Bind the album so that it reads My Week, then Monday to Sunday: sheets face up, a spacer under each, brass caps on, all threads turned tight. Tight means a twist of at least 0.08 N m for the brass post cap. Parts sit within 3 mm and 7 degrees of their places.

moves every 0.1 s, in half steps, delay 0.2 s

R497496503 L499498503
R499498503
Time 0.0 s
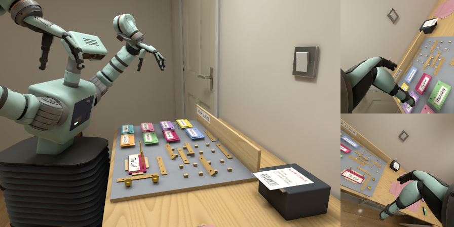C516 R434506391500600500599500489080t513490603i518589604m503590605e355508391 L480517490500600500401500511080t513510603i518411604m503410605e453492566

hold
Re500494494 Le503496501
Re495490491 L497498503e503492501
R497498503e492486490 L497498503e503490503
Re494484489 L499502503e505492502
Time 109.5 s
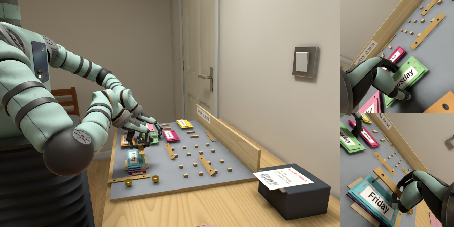C516 R473580430503600497598498519005t515525590i515551592m504534554e450545352 L475591486500600500402500482067t513501604i518421605m503421605e414529545

R499496502
R498498499498500499500
R498502499
R498502499
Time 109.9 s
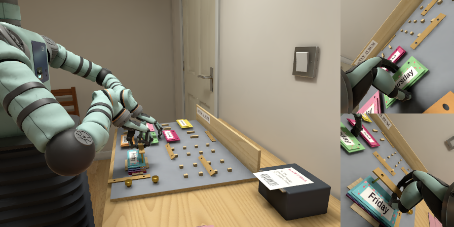C516 R473580430503600495598498518005t515525590i515551592m504534554e450546353 L475591486500600500402500482067t513501604i518421605m503421605e414529545

R498500499
hold
hold
R498510499 Lt500496500i500503500m500503500
R498522499 Lt500494500i500505500m500505500
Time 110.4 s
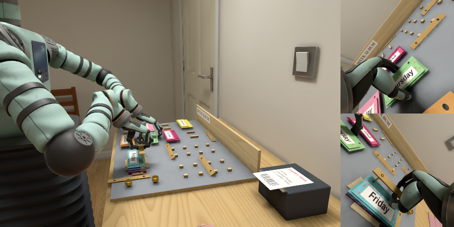C516 R473581430503600495598498518005t515525590i515551592m504534554e450546353 L475591486500600500402500482067t513501604i518421605m503421605e414529545

R498526499e500498500 Lt500494500i500506500m500505500
R498526501e500498500 Lt500494500i500506500m500505500
R498516499 Lt500494500i500506500m500505500
Lt500499500i500501500m500502500
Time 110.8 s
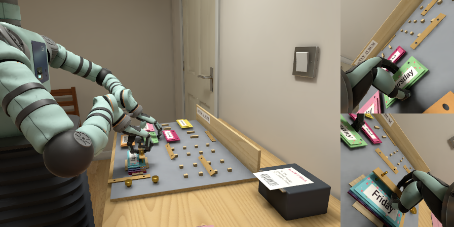C516 R473587430503600495598498518005t515525590i515551592m504534554e449546353 L475591486500600500402500482056t513495604i518426605m503426605e414529545

Lt500495500i500502500
Lt500494500i500503500
Lt500493500
Lm500502500
hold
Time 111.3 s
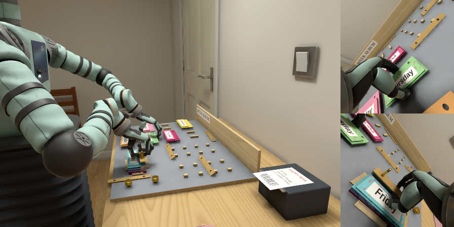C516 R473588430503600495598498518005t515525590i515551592m504534554e449546352 L475591486500600500402500482055t513494604i518427605m503427605e414529545

hold
Rt500503499i500497499
Rt501500500i500499500
Rt500499500i500501500
Rt500498500i500502500
Rt499497499i500502499
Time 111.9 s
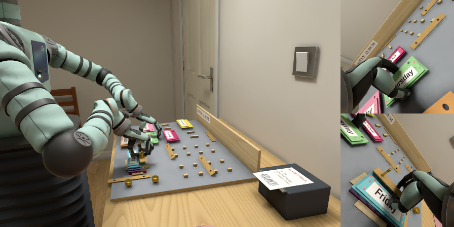C516 R473588430503600495598498518007t516524591i515552592m504534554e449546352 L475591486500600500402500482055t513494604i518427605m503427605e414529545

Rt499497500i500503499
Rt499495500i499506499m500501503
Rt499498500i499505500m501501506
Rm501501506
